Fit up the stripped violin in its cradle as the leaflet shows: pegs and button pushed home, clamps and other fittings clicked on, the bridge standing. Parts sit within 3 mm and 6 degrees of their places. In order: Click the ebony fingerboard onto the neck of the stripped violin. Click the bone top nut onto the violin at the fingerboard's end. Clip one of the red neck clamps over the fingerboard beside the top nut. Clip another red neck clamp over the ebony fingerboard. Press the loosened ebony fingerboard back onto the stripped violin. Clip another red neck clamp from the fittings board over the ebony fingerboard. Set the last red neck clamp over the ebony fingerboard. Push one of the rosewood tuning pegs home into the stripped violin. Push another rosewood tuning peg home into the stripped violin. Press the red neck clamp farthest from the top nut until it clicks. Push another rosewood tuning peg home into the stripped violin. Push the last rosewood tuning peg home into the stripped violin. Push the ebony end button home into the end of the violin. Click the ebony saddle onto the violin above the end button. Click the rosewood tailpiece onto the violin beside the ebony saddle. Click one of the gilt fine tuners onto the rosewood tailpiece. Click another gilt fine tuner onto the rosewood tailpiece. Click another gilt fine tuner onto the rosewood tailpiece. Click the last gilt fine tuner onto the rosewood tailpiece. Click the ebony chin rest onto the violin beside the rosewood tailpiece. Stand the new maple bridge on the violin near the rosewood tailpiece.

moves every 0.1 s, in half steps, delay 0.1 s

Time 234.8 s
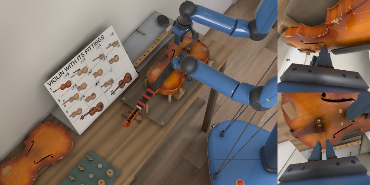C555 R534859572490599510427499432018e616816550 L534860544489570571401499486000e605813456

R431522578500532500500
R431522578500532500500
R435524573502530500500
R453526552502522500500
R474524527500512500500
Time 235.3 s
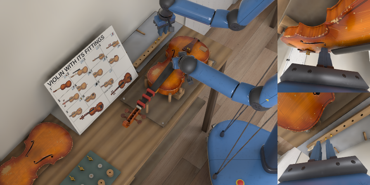C555 R515866593494599512410500456018e594810559 L534860544489570571401499486000e605813456

R490514510
R496504501
hold
hold
hold
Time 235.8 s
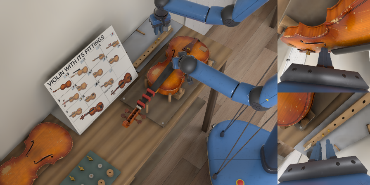C555 R512869597494599513408500461018e590807562 L534860544489570571401499486000e605813456

hold
hold
hold
R498514502
R498530502
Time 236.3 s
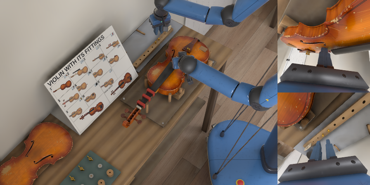C555 R512869597494599513408500461018e590807562 L534860544489570571401499486000e605813456

R498540502
R498542502502502500500
R498534500
R498524500500500500500
hold
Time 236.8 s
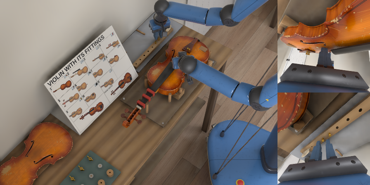C555 R512878597494599514408500462018e589807562 L534860544489570571401499486000e605813456

R500504502
hold
R498502500500500500482
hold
hold
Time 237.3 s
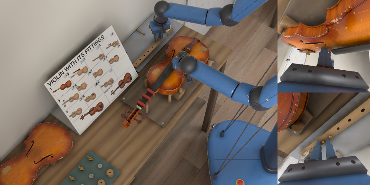C555 R512879597494599513408500461018e589807562 L534860544489570571401499486000e605813456

hold
hold
hold
hold
hold
hold
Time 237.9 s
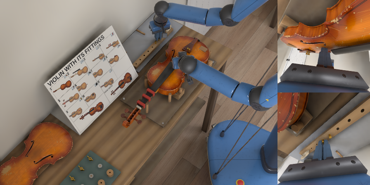C555 R512879597494599513408500461007e589807562 L534860544489570571401499486000e605813456

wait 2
R500486502
R500466500
R508444489500494500500
R519428475500488498500
R534430460500482498500
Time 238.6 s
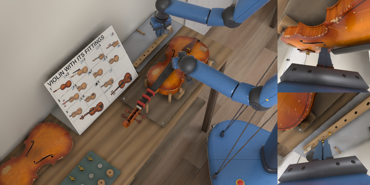C555 R514870595493599513409500459007e591808561 L534860544489570571401499486000e605813456

R545442446498476500500
R556462436498472500500
R559478430500470498500
R562482427500468498500
R562478427498468498500
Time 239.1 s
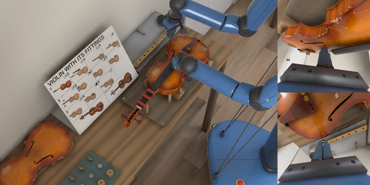C555 R528857579491599512422500438007e607815553 L534860544489570571401499486000e605813456

R561478429498468498500
R556482434498470500500
R538496454498480500500
R519510477500490498500
R505512493
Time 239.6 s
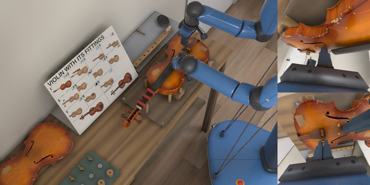C555 R542853563488599509439500421007e624817548 L534860544489570571401499486000e605813456

R498508500500498500500
hold
hold
hold
hold
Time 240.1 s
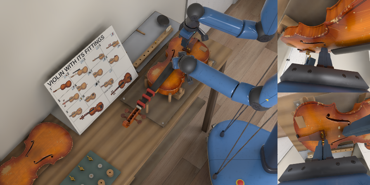C555 R542855562488599509440500420007e625817548 L534860544489570571401499486000e605813456

hold
R498510500496500501500
R498518500493500505500
R498518502
R498514502
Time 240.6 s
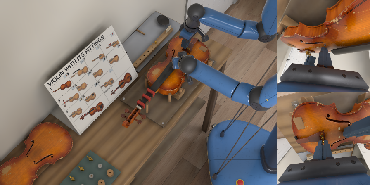C555 R542857562486599506440497420007e627817547 L534860544489570571401499486000e605813456

hold
R498504500
hold
hold
R498506502
R498510502
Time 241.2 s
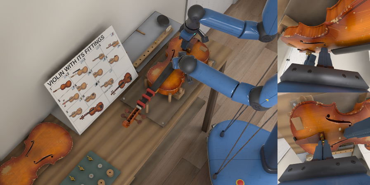C555 R542858562486599506440496420007e627817547 L534860544489570571401499486000e605813456

R498512502
R500516502
hold
hold
R498514500498500498500
hold
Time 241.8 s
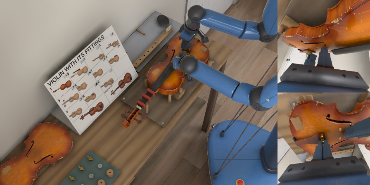C555 R542859562486599506440496420007e627817547 L534860544489570571401499486000e605813456

hold
R500506500
R500500500
R498498500
hold
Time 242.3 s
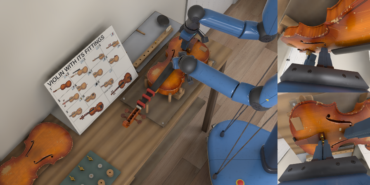C555 R542859562486599506440496420007e627817547 L534860544489570571401499486000e605813456

hold
hold
R498500500500500500510
R498502500500500500506
hold
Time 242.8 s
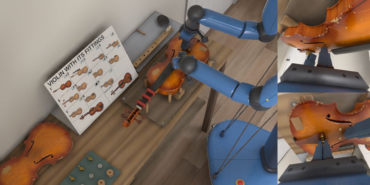C555 R542859562486599506440496420007e627817547 L534860544489570571401499486000e605813456

hold
hold
hold
hold
hold
R495488505
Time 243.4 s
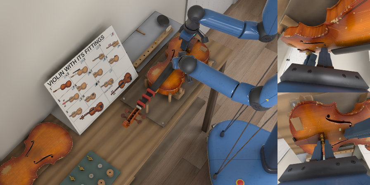C555 R542859562486599506440496420013e627817547 L534860544489570571401499486000e605813456

R488480510500500500506
R462494529
R437514551500500498500
R423524560503500496500
R420526562
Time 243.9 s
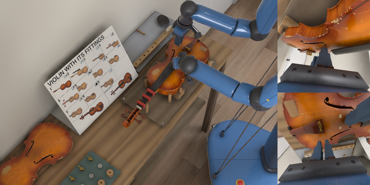C555 R533858570487599506440497420016e619817549 L534860544489570571401499486000e605813456

R422524562502502498500
R422524562
R423524560502500500500
R427524557502500500500
R449524539502500498500
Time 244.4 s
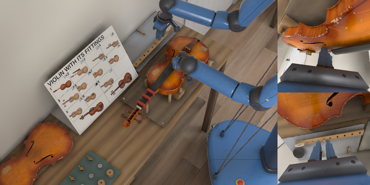C555 R512865586489599508440499420019e596811557 L534860544489570571401499486000e605813456

R473522521
R488516508
hold
hold
hold
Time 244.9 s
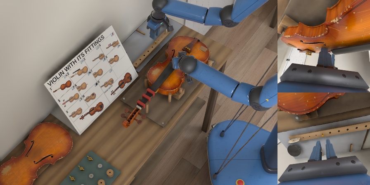C555 R507869590489599508439500420019e588807561 L534860544489570571401499486000e605813456

hold
hold
hold
hold
R500514502
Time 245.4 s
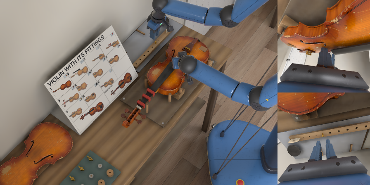C555 R507869590489599508439500420019e588807560 L534860544489570571401499486000e605813456

R500528502
R500538500
R498540502
R498534502
R498524502
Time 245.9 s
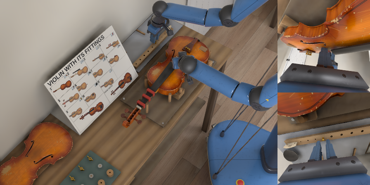C555 R507877591489599508439500420019e588807561 L534860544489570571401499486000e605813456

R498512500
R498504500
hold
R498502502500500500481
hold
hold
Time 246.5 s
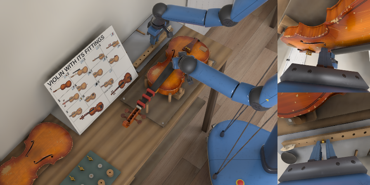C555 R507879590489599509439500420019e587806561 L534860544489570571401499486000e605813456

hold
hold
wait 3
R500482500
R502458498
R515434487
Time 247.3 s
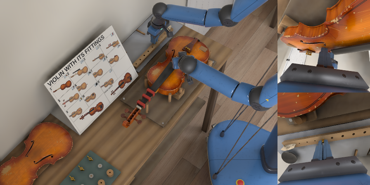C555 R507878590489599509439500420006e588807561 L534860544489570571401499486000e605813456

R532420472500498500500
R553428458
R570448445
R580466436
R583476433
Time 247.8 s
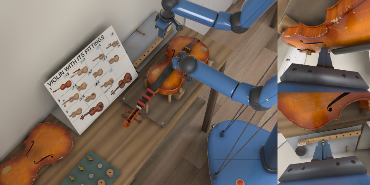C555 R518859581488599509440500420006e601813555 L534860544489570571401499486000e605813456

R583476433
R576476438
R556492454
R532510474
R512512490
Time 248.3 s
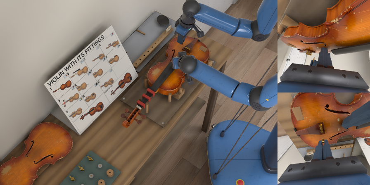C555 R539853565488599509440500420006e621817548 L534860544489570571401499486000e605813456

hold
hold
hold
hold
hold
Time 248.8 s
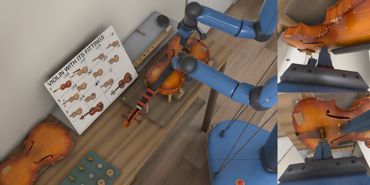C555 R540854564489599509440500420006e623817548 L534860544489570571401499486000e605813456

hold
hold
R496510501498500500500
R496520499
R498520500
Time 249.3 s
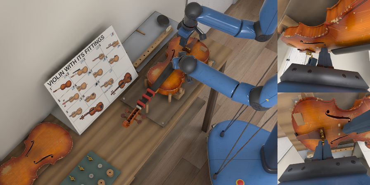C555 R540856564489599508440499420006e623817548 L534860544489570571401499486000e605813456

R498514500
R498508502
hold
hold
hold
R498506500
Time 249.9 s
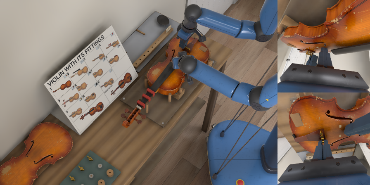C555 R540858564489599508440499420006e624817548 L534860544489570571401499486000e605813456

R498510502
R498512502
R498516502
hold
hold
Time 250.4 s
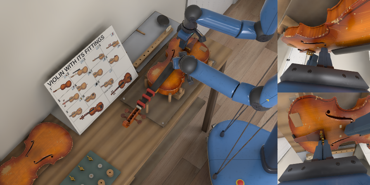C555 R540859564488599508440499420006e624817548 L535860544489570571401499486000e605813456

hold
R498506500
R498500500
R498498500
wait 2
R498500500
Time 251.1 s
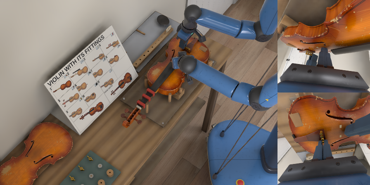C555 R540859564489599508440500420006e624817548 L534860544489570571401499486000e605813456

R498500500500500500510
R498502500498500500507
hold
R498502500500500500500
hold
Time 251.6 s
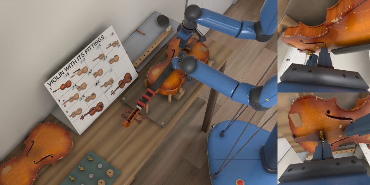C555 R540859563488599507440499420013e624817548 L534860544489570571401499486000e605813456

hold
hold
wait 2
R497488505
R493478517500502500540
R482492549504508503540
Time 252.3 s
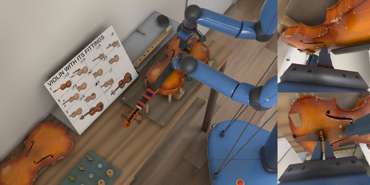C555 R540858564488599508440499420013e624817548 L534860544489570571401499486000e605813456

R473512582505514505540
R468520598507516505540
R466520601509514506540
R468520602509514506540
R468520600507516505534
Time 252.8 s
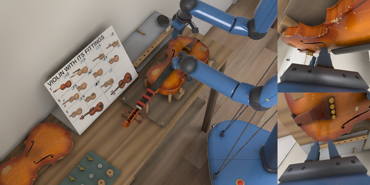C555 R534859584485598514432500427037e616816551 L534860544489570571401499486000e605813456

R468520600507516507500
R468520600509516508500
R466520601509516506500
R466520601509514506500
R468520600509514506500
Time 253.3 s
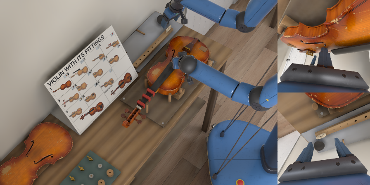C555 R525865612482596523422500438071e605813560 L534860544489570571401499486000e605813456

R469522594507514505500
R477522565505510505500
R487522534504506503500
R495514513
hold
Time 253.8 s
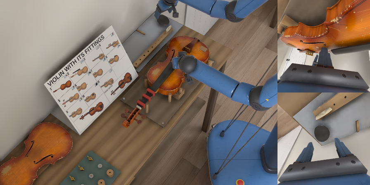C555 R519871632481594529416500446071e596808570 L534860544489570571401499486000e605813456

hold
R498502502
hold
hold
hold
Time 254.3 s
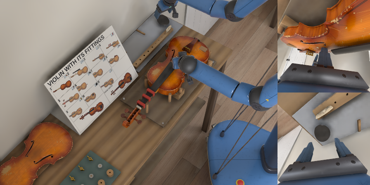C555 R519871632481594530415500447071e595808570 L534860544489570571401499486000e605813456

hold
hold
R498514500
R498528500
R498538500
R498540500502500500500
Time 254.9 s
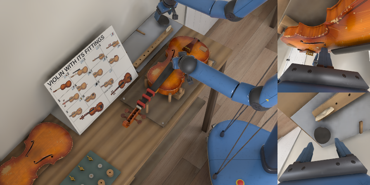C555 R519875632481594530415500447071e595808570 L534860544489570571401499486000e605813456

R498534500
R498524500
R498512502
hold
hold
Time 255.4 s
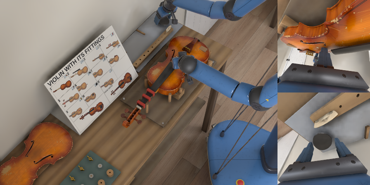C555 R519881632481593531415500447071e594807571 L534860544489570571401499486000e605813456

R500502500500500500460
R500502500500500500460
R498502502500500500460
hold
R498502502500500500460
R498502500500500500490
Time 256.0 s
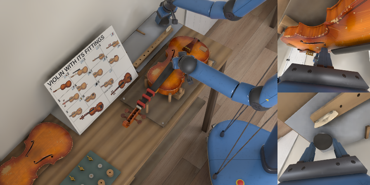C555 R519881632480593531415500447058e594807571 L534860544489570571401499486000e605813456

R498502500500500500490
R498502500498500500490
hold
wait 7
R500486500
R502464498
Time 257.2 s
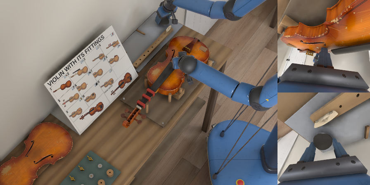C555 R519881632480593530415500447058e594807571 L534860544489570571401499486000e605813456

R509440484500498498500
R521424465500494498500
R532424451500492500500
R538432442500490500500
R544446431500490500500
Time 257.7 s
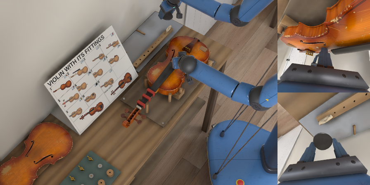C555 R524865625479593530418500443058e602812564 L534860544489570571401499486000e605813456

R548458424500488498500
R551474420500488498500
R553486419500488500500
R555494417498486500500
R556498415498486500500
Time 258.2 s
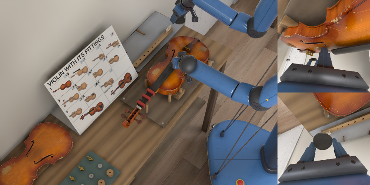C555 R537854604476593528424500435058e620817552 L534860544489570571401499486000e605813456

R556502415500488500500
R554504415500488500500
R553500417498486498500
R555498417498486498500
R555500417500486500500
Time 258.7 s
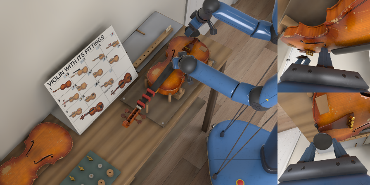C555 R553853581473593525433500426057e643816542 L534860544489570571401499486000e605813456

R550504422500488500500
R533512445498492500500
R516520473498496500500
R504516491
hold
